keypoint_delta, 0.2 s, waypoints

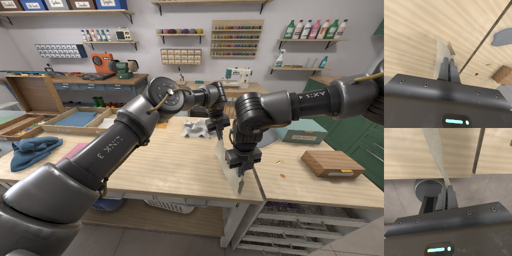R 189 431 313, 13 99 2, 98 -13 16, 2. L 150 432 536, 25 97 2, 95 -25 15, 2. Base. Camera 1450, 0 57 82, 100 0 0

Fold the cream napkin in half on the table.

R488502488511499499502499493 L518503499511497490519496497 B500500500
